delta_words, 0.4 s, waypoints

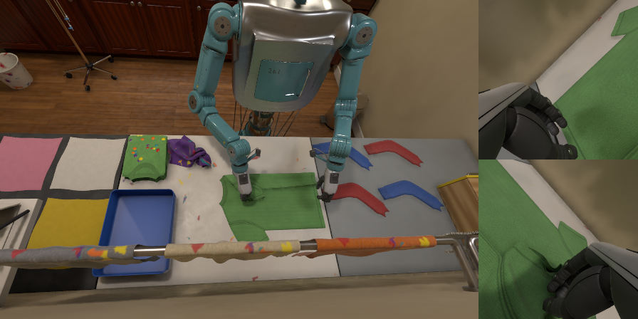R 95 881 288, 0 100 0, 21 0 -98, 8, tips 15 36 124, 21 58 125, 4 58 125. L 414 837 283, 0 100 -1, -3 1 100, 26, tips 15 -26 125, 21 -67 126, 4 -67 125. Base. Camera 905, 8 89 45, 100 -9 0

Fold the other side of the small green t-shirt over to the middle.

R right 5 up 4 near 80 tipnear 1 open 1t500500500i500500499m500500500 L right 0 open 1t500500500i500500500m500500501 B500500500
